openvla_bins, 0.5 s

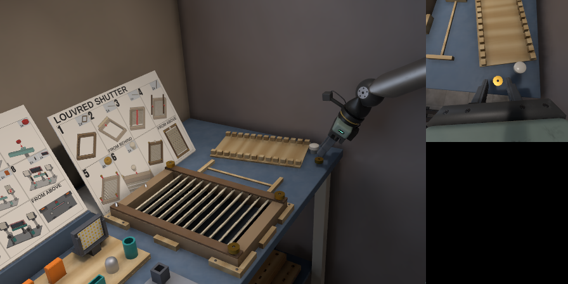R 335 20 1253, -41 69 60, 42 -44 79, 38. Base. Camera 1459, -8 -89 -45

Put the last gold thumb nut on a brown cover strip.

125 136 135 127 126 129 88 128 128 128
